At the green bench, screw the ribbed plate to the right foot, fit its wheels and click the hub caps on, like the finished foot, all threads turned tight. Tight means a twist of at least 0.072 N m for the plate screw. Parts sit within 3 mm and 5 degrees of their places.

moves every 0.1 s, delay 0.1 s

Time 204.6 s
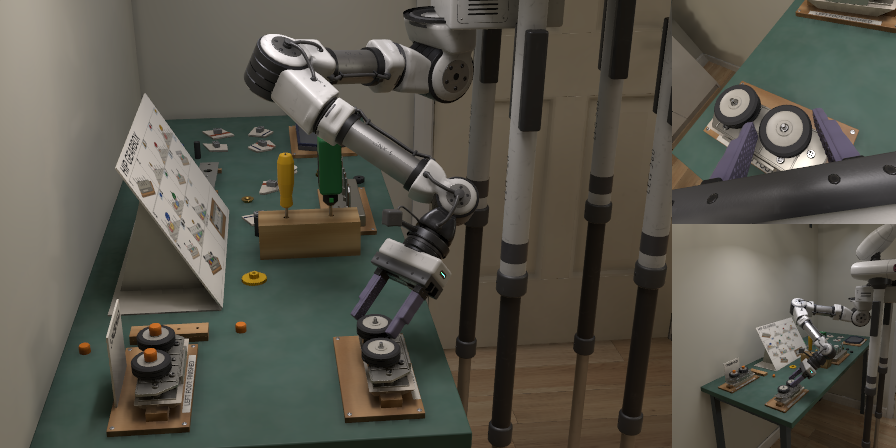C525 R513680553443563447432500573062e477600624

R483472510501503499500
R470472517501504499500
R460476523501505499472e479483546
R454484527502505498500e478489552
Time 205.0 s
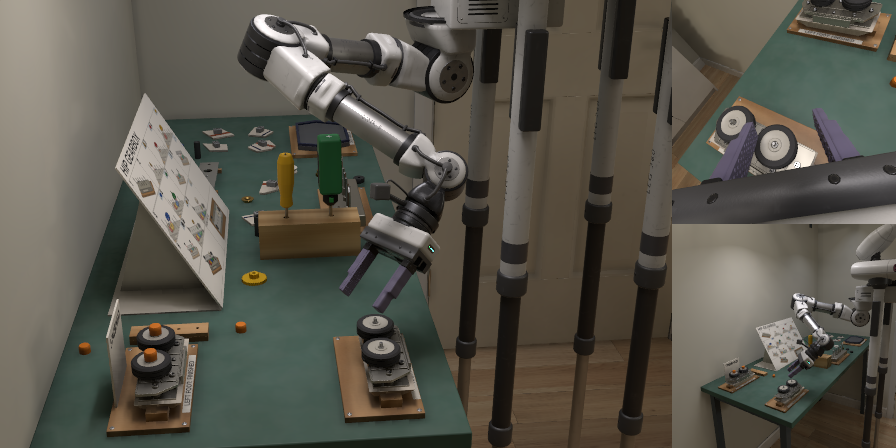C525 R506670557442564449434500575062e473593632

R453493527502505497500e475505556
R452501527502504497500e478511557
R453507528502504497500
R453510528502503498500
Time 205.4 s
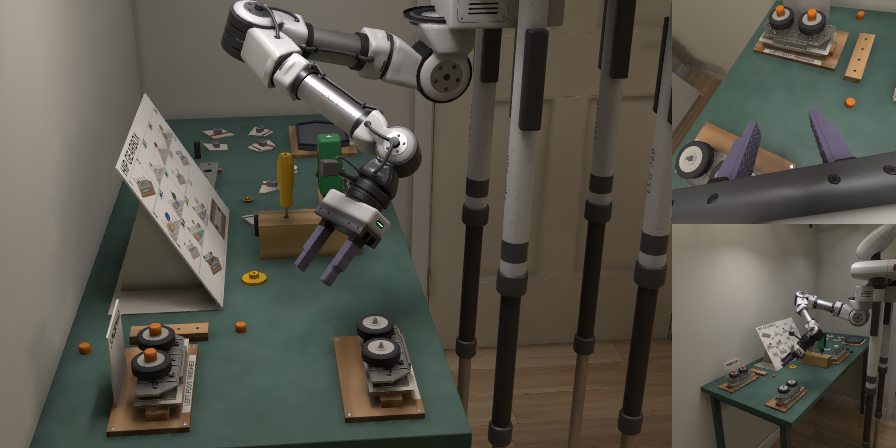C525 R488666568441567455439500579047e464593655

R453512528502504498500
R453514527502504498500
R457513525501504498500
R463510522501504498500
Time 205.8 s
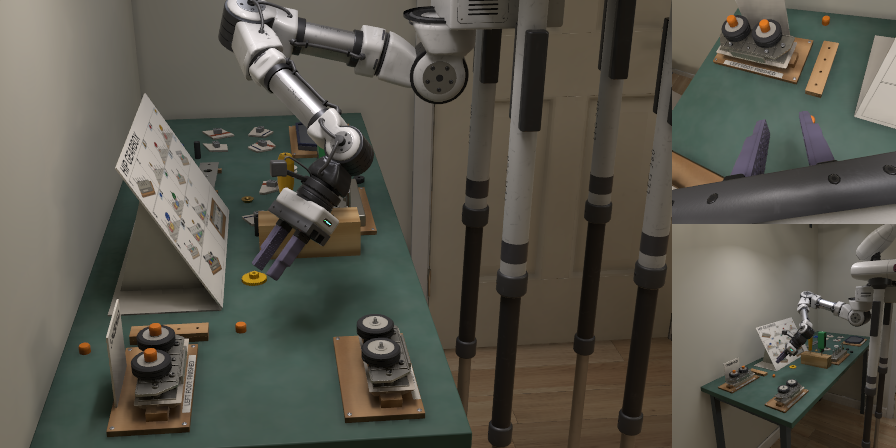C525 R469670579441570460443500582034e461593674

R471506518501505499500
R478503513
R487501508500503500500
R493500504e501496504
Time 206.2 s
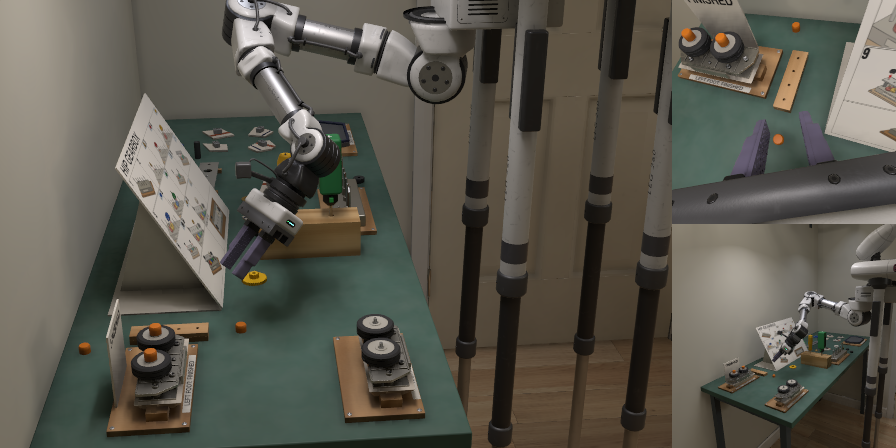C525 R456673587441572464448500585034e461594685

hold
hold
hold
hold
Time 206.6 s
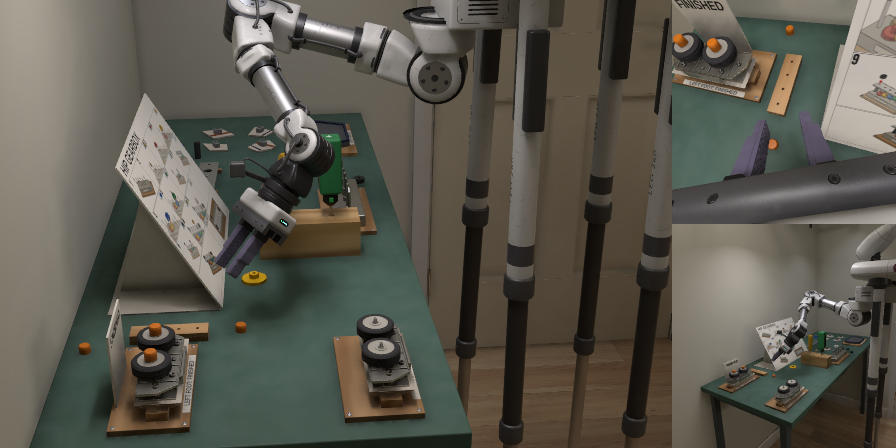C525 R454673588440572465449500586034e461593686

B498502500
B495507500
B491513500
B487519500
B482524500
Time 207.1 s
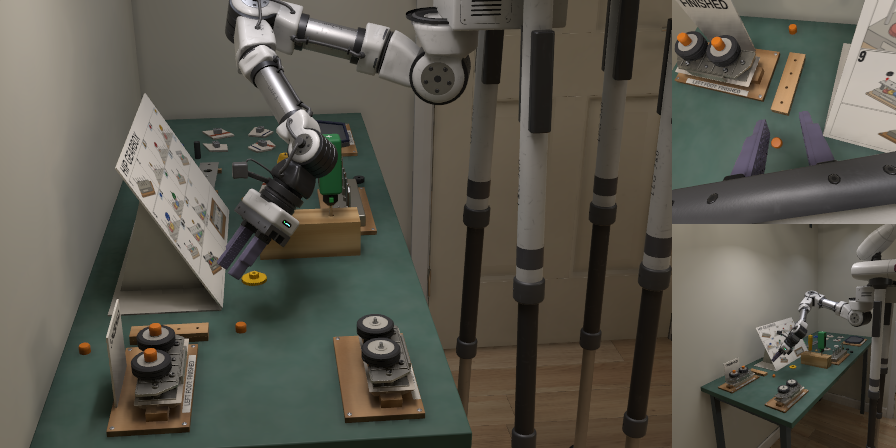C525 R456673586440572465449500586034e463593683

B478529500
B475534500
B473538500
B471541500
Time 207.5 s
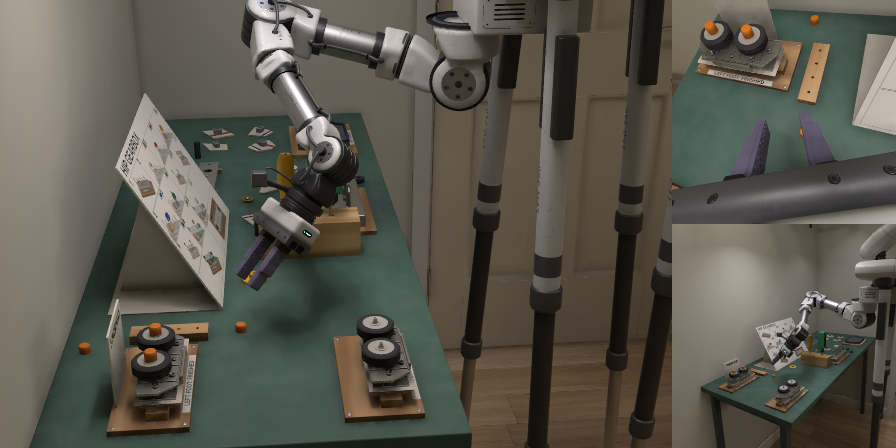C525 R465673575440572465449500586034e472593673

B469543500
B467545500
B466546500
B467545500
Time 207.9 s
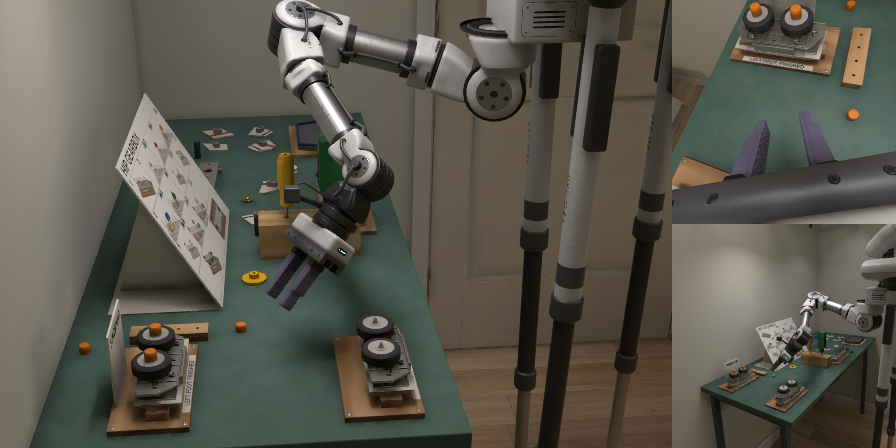C525 R479673559440572465449500586034e485593656

B468544500
B469543500
B470541500
B473538500
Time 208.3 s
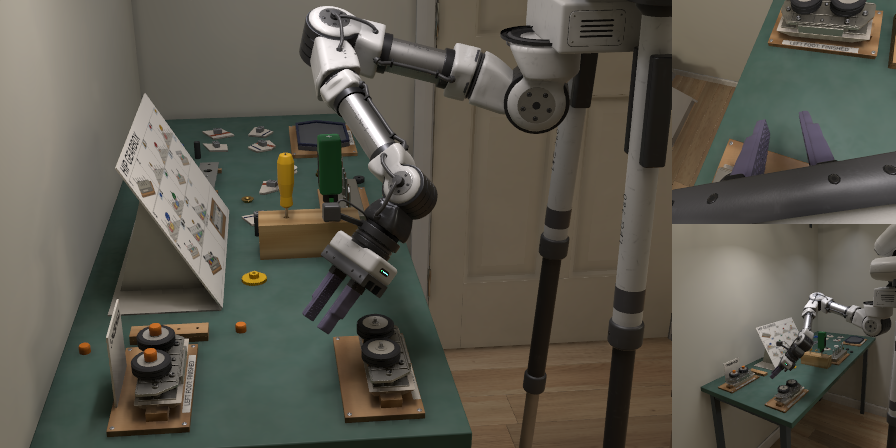C525 R493673542440572465449500586034e500593639

B476533500
B479529500
B482524500
B486519500
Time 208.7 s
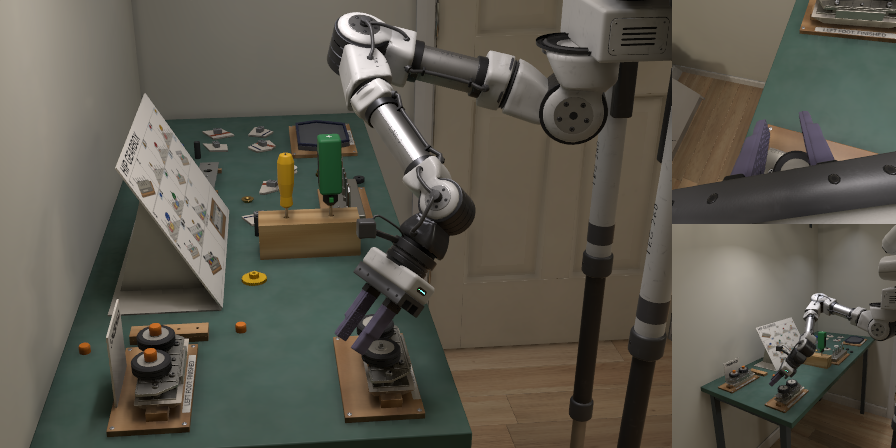C525 R504673528440572465449500586034e511593626

B491512500
B496506500
hold
hold
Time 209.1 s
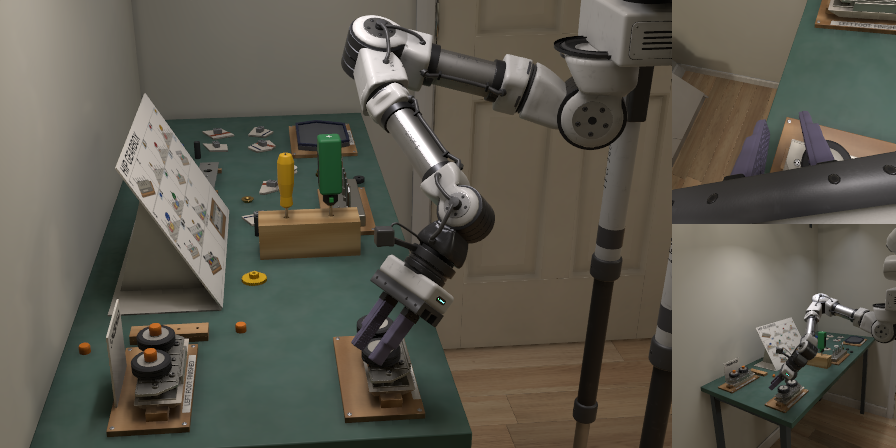C525 R509673523440572465449500586034e516593621

hold
hold
R491499503500502500500
R481498508500503500500
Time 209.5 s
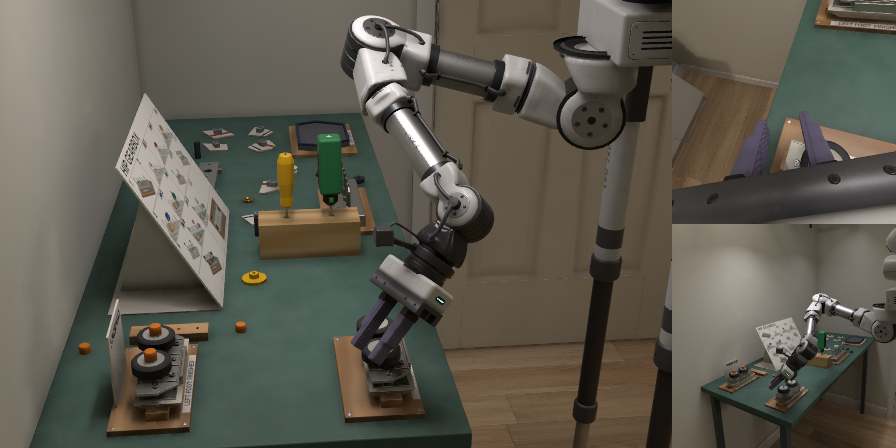C525 R509673523440572465449500586034e515593621

R469494512500505500500
R462490515500506499500
R454484517501506499500e505497525
R450481519501506499500e505502528
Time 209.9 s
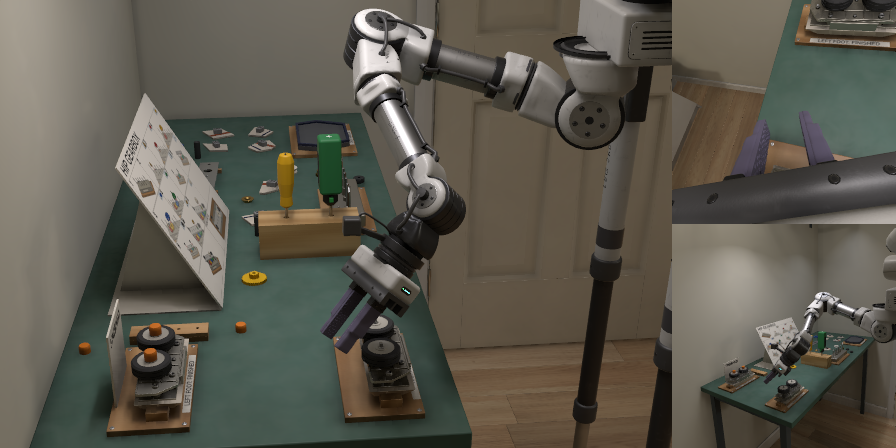C525 R496670528438572469456500590034e517591626

R449478520501505499500e506499526
R449476520500504498500e508492520
R449474519500504498500e507491515
R450475519e504504516
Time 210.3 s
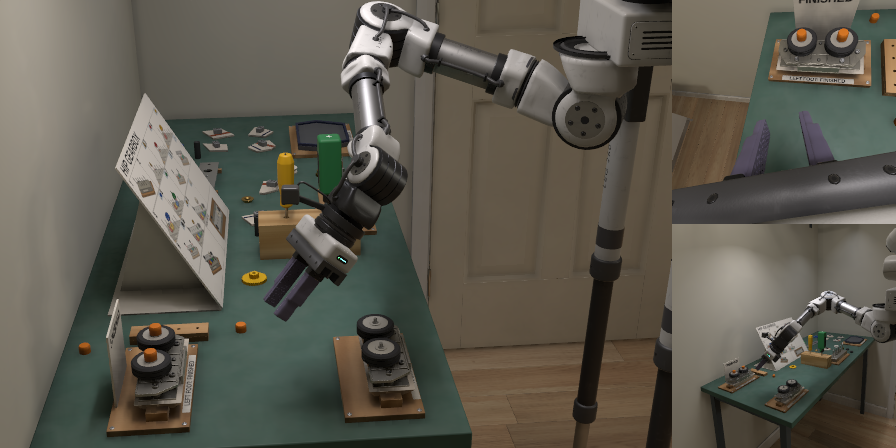C525 R475661536438574474462500592034e519590636

R449477519501502499500e502507513
R449479520501502498500e501505508
R448479519501502498500e500501501
R447482520e499502499
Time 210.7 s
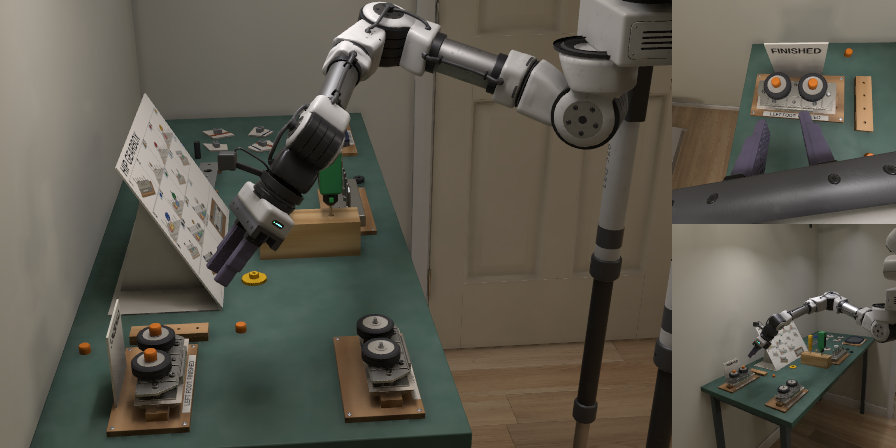C525 R455652544439576477465500594034e521591641

R446487520501501499500e497505495
R446493520501501498500e495509492
R446501520e492516488
R446508520500501499500e491520485
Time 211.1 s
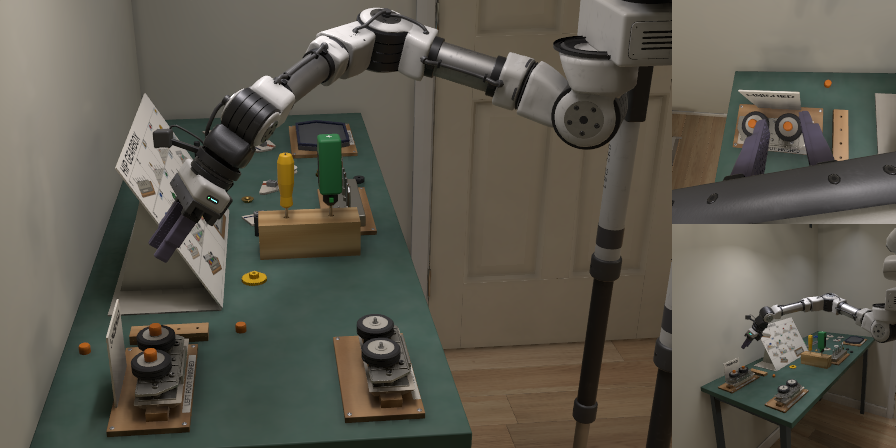C525 R433647552441578479466500594034e519593639

R448518520500501499500e490525481
R450525519501501499500e489528477
R455533517501501499500e489531474
R460536514e491530472
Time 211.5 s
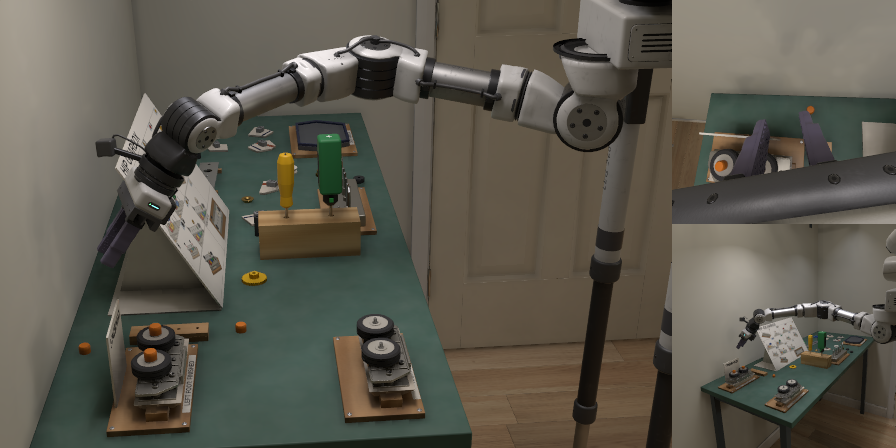C525 R412654560443579480467500594034e515603632

R468537511500501500500
R475532509
R484524506
R490516503501501501500
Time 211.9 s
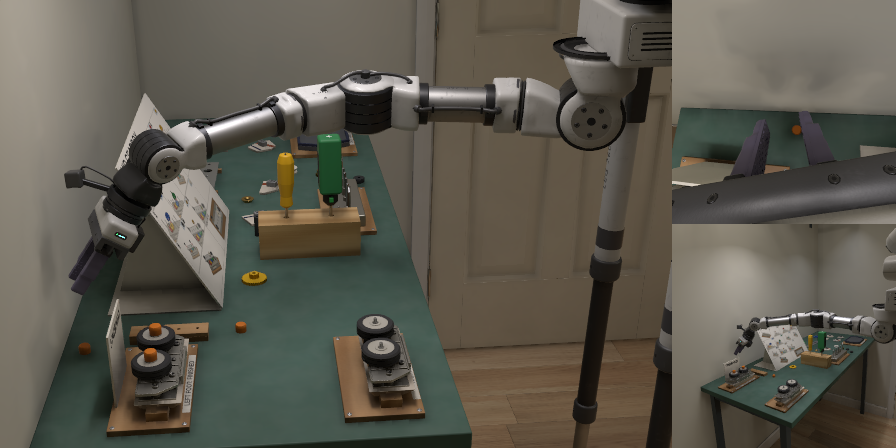C525 R400668565443580480468501595034e512615621

R495508501
hold
hold
hold
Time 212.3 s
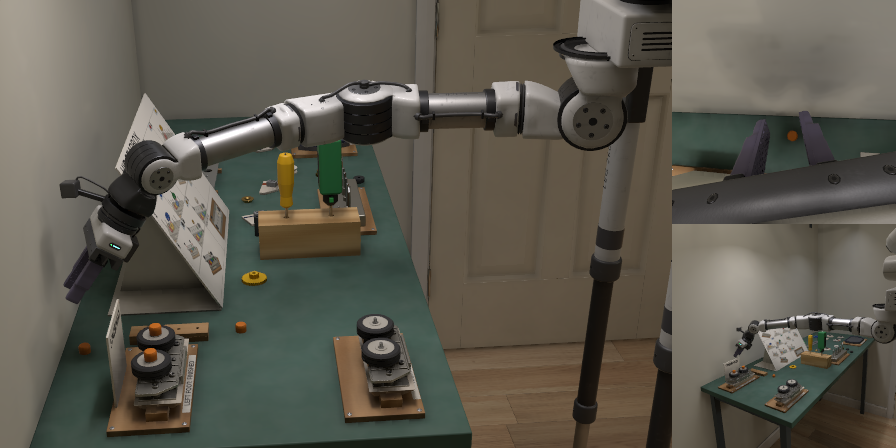C525 R398671566442580481469500595034e512618618

R500508500
R501517500
R502527500
R502531500
R502534500
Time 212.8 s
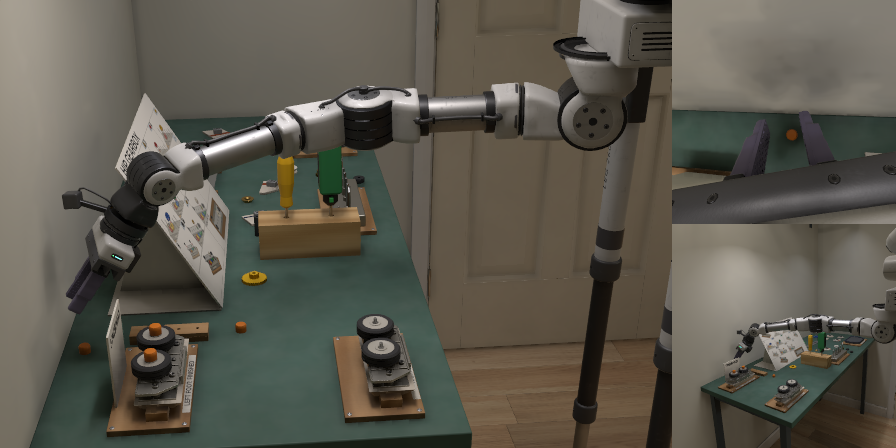C525 R398677566442580481469499595034e512621618

R501534500e501515493
R501530500
R501524500
R501517500
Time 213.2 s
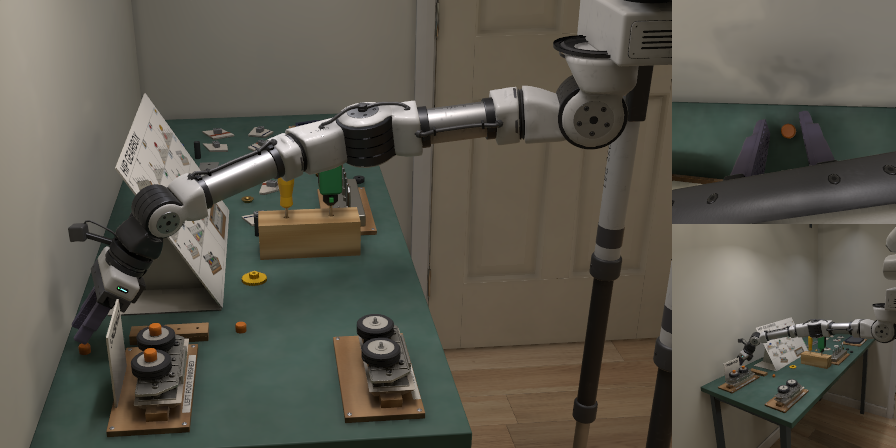C525 R399690566442580481469499595034e513627615

R500511501
R500505500
hold
hold
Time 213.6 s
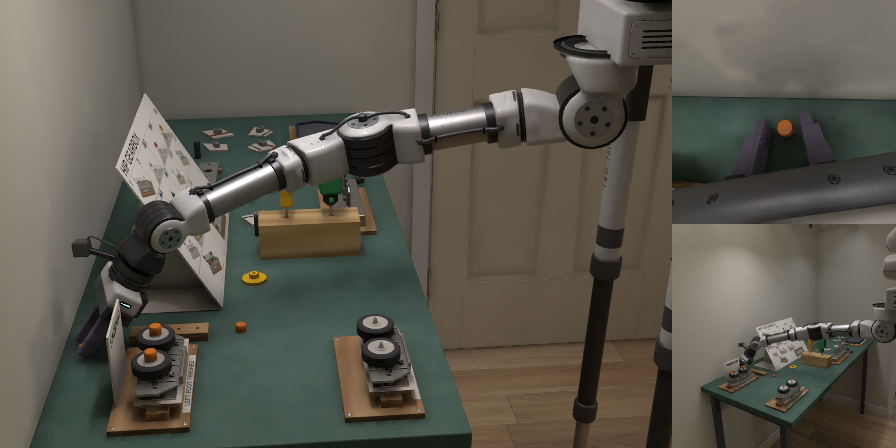C525 R399695566442580481469500595034e513630614

R500499500500500499466
hold
R500500500
hold
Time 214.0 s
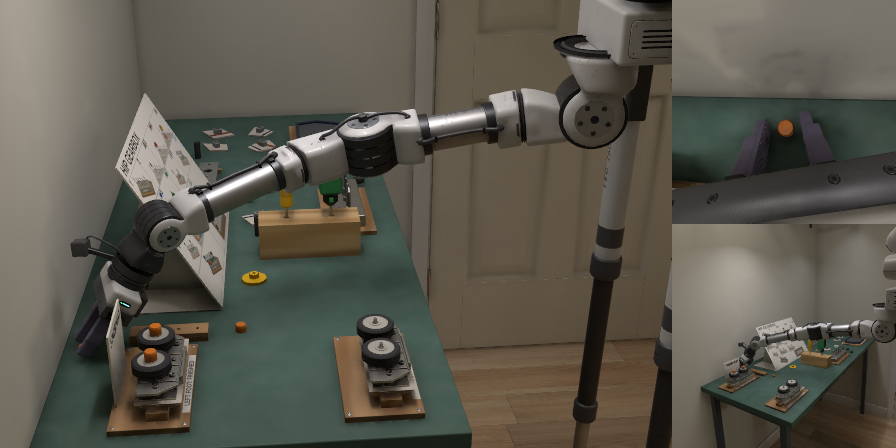C525 R399695566443580481469500595034e513630613

hold
hold
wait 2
R500493500
R500484500
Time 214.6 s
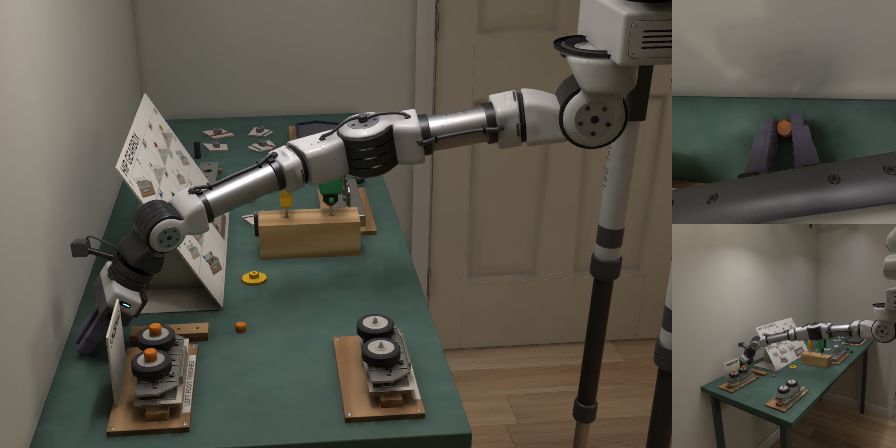C525 R399695566443580481469500595017e513630613

R500472500
R500464499
R499454499e499474509
R502448498e499469511
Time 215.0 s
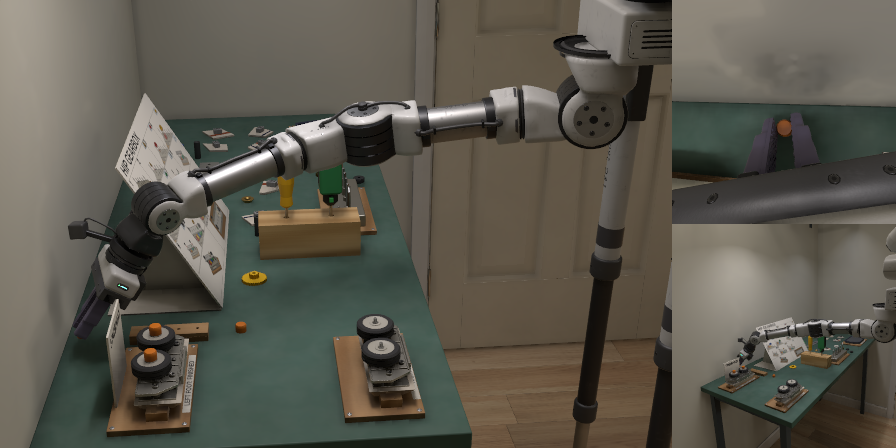C525 R399686566443580482469500595017e513625617

R515449495
R531455492499500500500
R541462491
R545467491500501500500
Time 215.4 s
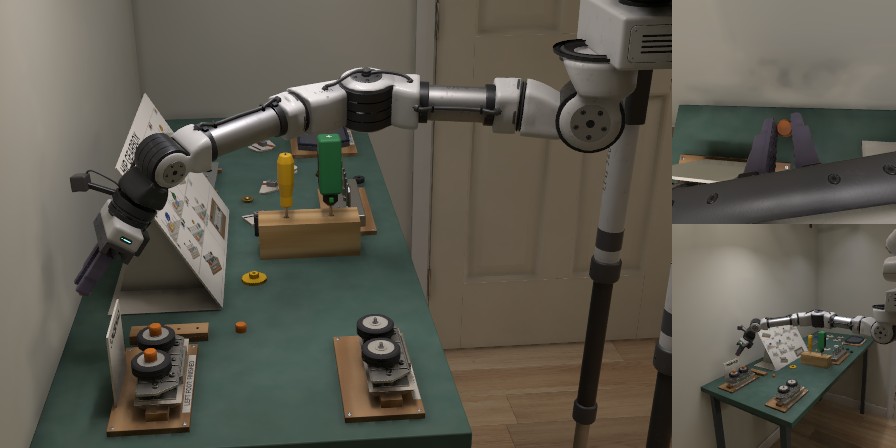C525 R405666564443580481469500595017e513612625

R548471489500502499500e510466526
R550474488500503499500e511466522
R551477489500504499500e512469519
R553481488500504499500e511474514
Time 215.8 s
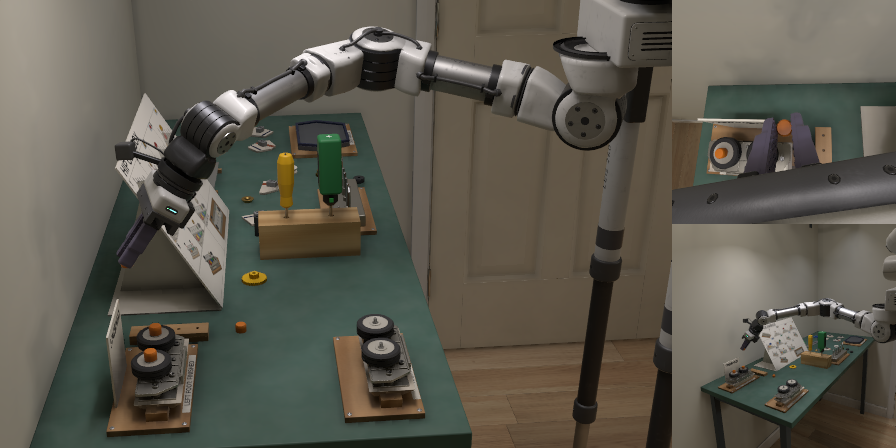C525 R424653560442580483471500596017e517599637

R554486488500504499500e511476511
R555489488500504500500e509480508
R555494487500505500500e505495509
R556497487500505499500e502500505
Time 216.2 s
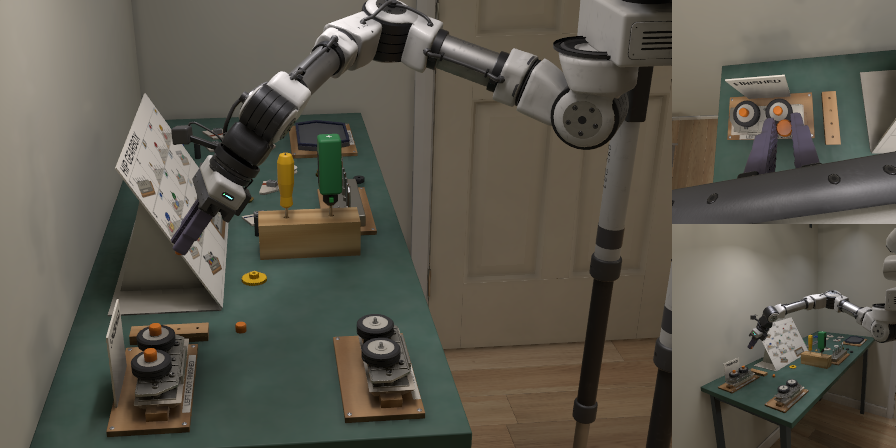C525 R445647555441580486477500597017e522589643

R556502487500504499500e501498501
R556505487500503500500e499501498
R555510487500503500500e494513496
R554513487500503499500e493512492
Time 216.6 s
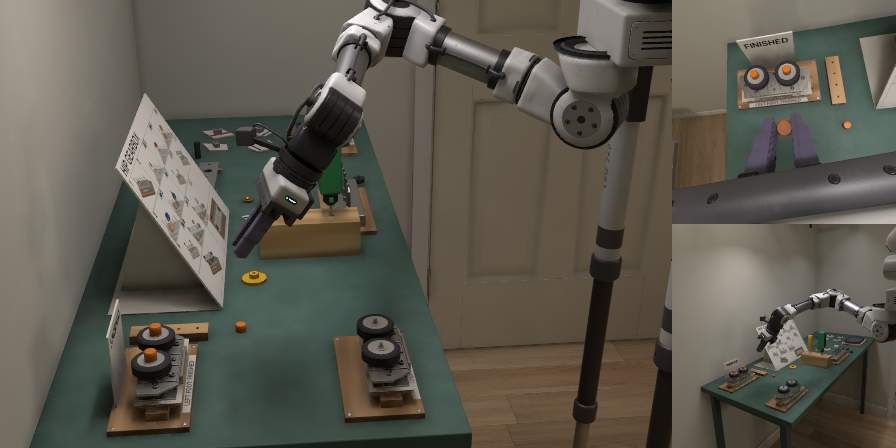C525 R468647550440580490483500598017e523588644

R553517487e494505488
R553519487
R552523488
R550525488500499500500
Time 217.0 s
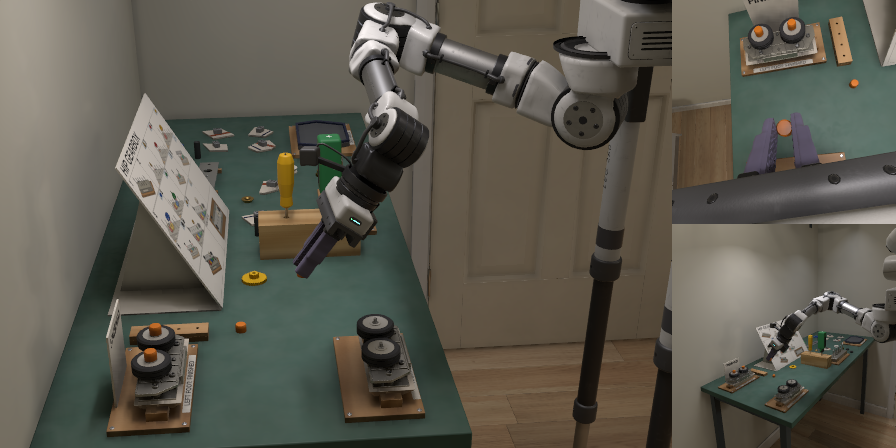C525 R489654545440580491485500599017e520591639

R549528488500497500500
R546528489500496499500
R539526491500496499500e493511476
R531522492500496500500
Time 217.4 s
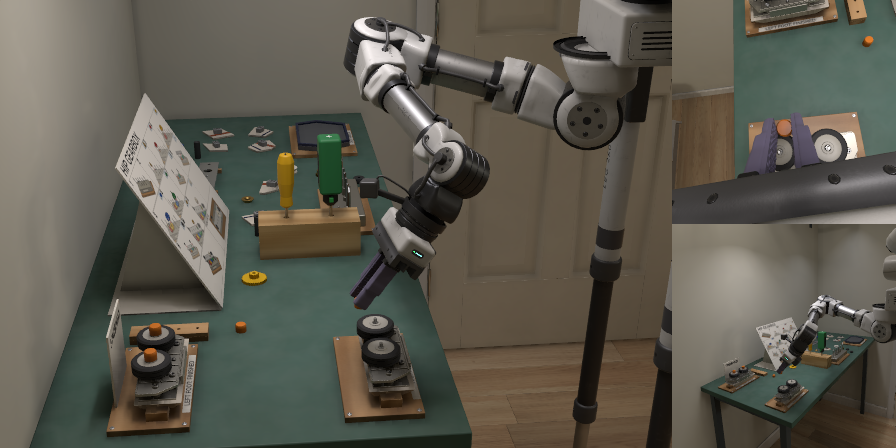C525 R509664540441580489482500598017e516596630

R522517494500497500500
R516512497500498499500
R508506499
R503502500500499500500
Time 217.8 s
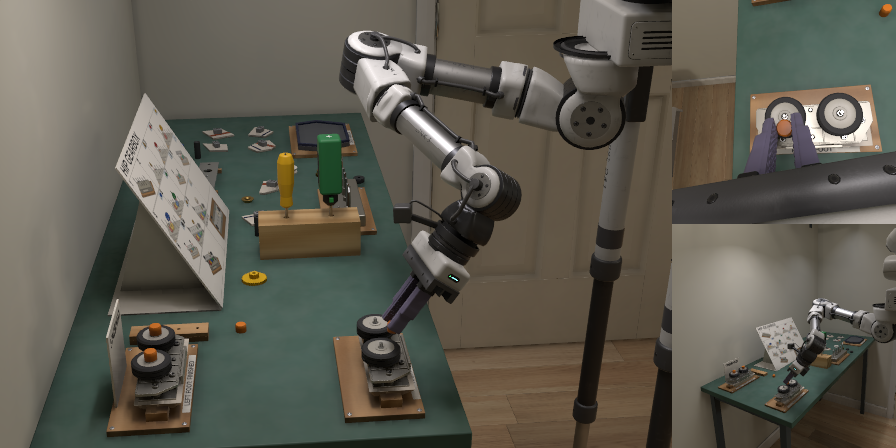C525 R519672538441580487478500598017e514600623

hold
hold
R499500500
R497501499
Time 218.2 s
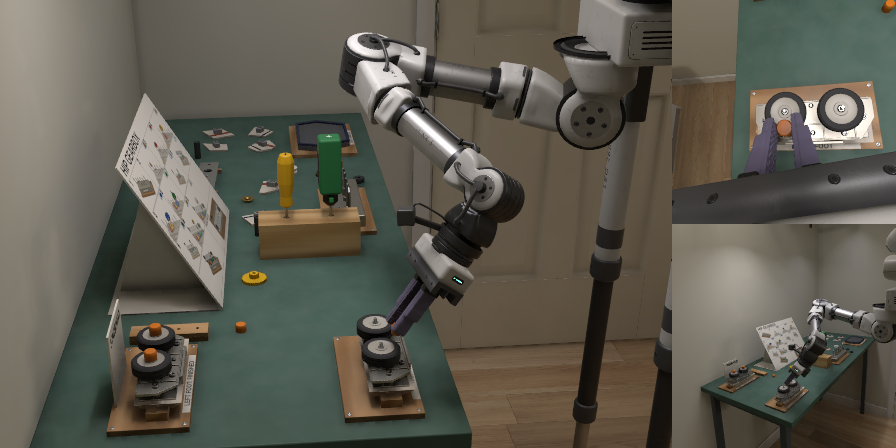C525 R520672538442580486477500597017e514600623

R495501499
R494501499
R494501499
R494501499
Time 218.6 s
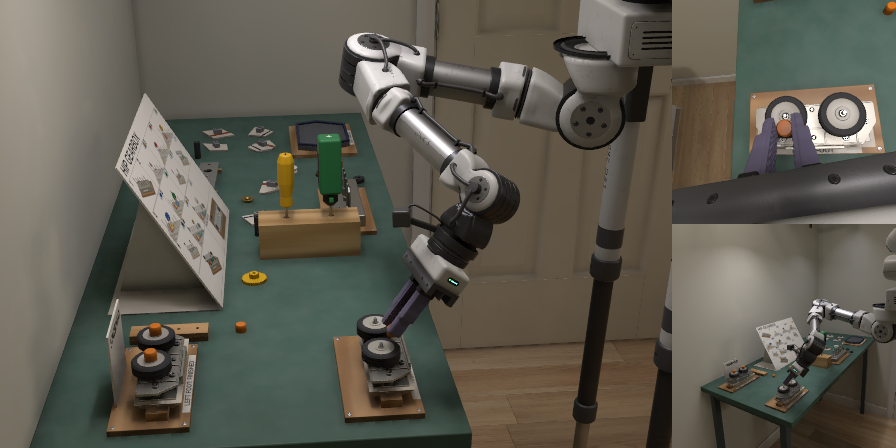C525 R518672537442580486477500597017e514600624

R494501498
R494501498
R495501499
R494501499
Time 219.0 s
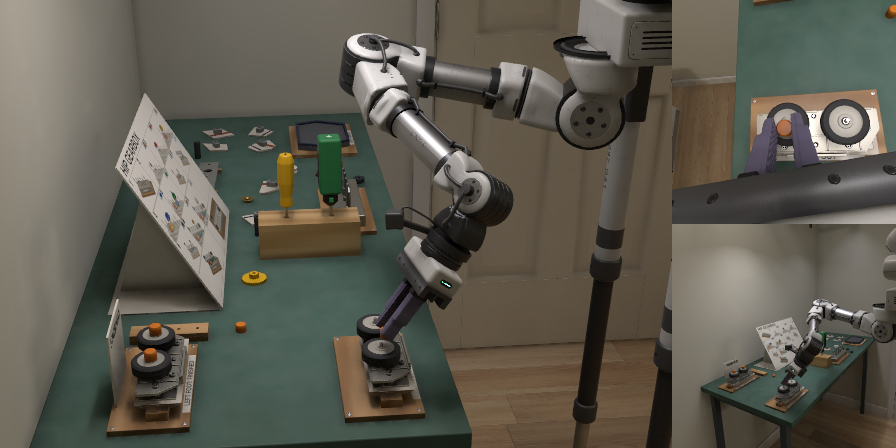C525 R515673537442580486477500597017e514600624

R494501499
R496502499
R499503500
R501504500
